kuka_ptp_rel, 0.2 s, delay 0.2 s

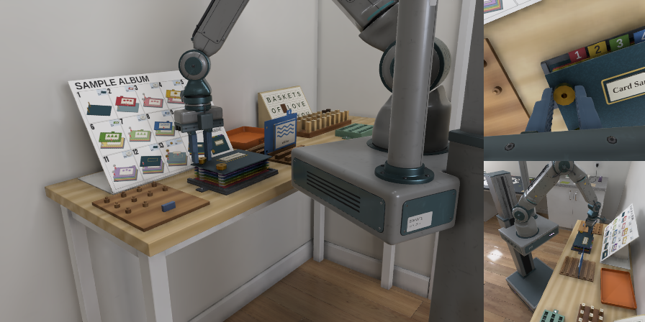R joints -32 37 20 112 -22 34 59, 376 353 70, 1 0 -100, 15 -99 0, 25. Torso joints 512. Base. Camera -526 623 338, 88 -37 -29, -40 -92 -4

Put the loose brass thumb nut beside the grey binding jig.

PTP_REL {A1 4.39, A2 1.67, A3 5.72, A4 0.11, A5 -5.83, A6 1.83, A7 -20.97}
GRIP(0.0)
